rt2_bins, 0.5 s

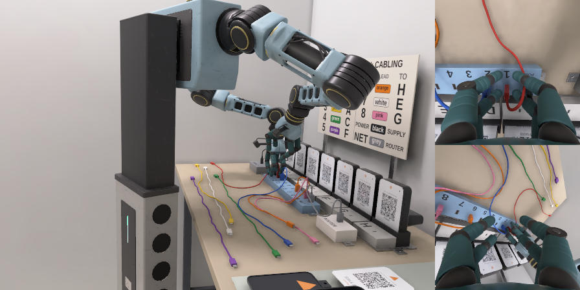R 337 -93 174, 13 52 -84, -28 83 47, 38, tips 19 -27 131, 19 27 131, -19 27 131, -19 -27 131. L 459 44 52, 0 -3 -100, 42 91 -2, 15, tips 18 15 131, 19 -15 131, -19 -17 132, -19 16 132. Base. Camera -546 -959 407, 58 80 -18, 81 -58 3

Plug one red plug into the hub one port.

0 125 114 152 162 172 108 169 128 128 128 128 128 128 128 128 128 128 128 128 124 130 168 128 128 128 221 128 128 128 128 128 128 128 129 127 128 126 127 128 128 128
